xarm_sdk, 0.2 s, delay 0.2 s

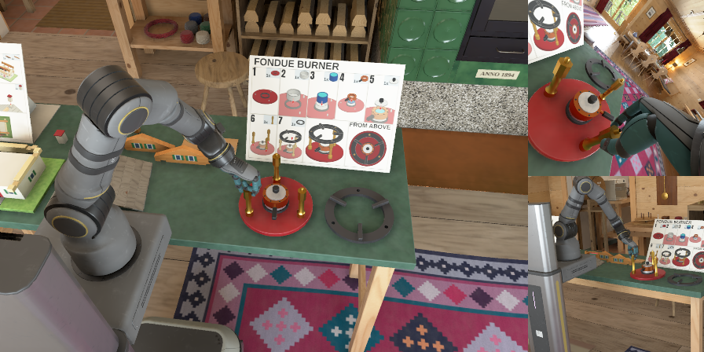R 285 -259 108, 0 0 -100, -25 -97 0, 10, tips 13 22 105, 13 55 105, 5 36 62. Base. Camera -402 -422 936, 66 12 -74, 14 -99 -3
arm.set_servo_cartesian([285.4, -259.3, 108.4, 179.8, 0.2, -14.3])
arm.set_gripper_position(108)
arm.move_thumb(13.4, 22.4, 104.7)
arm.move_index(12.8, 54.6, 105.4)
arm.move_middle(5.4, 36.0, 61.8)
base.move(0.0, 0.0, 0.0)

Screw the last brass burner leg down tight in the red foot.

arm.set_servo_cartesian([285.7, -259.4, 108.6, 179.8, 0.0, -34.5])
arm.set_gripper_position(0)
arm.move_thumb(13.6, 29.6, 102.5)
arm.move_index(12.9, 50.9, 103.8)
arm.move_middle(5.4, 36.0, 58.9)
base.move(0.1, 0.1, 0.0)
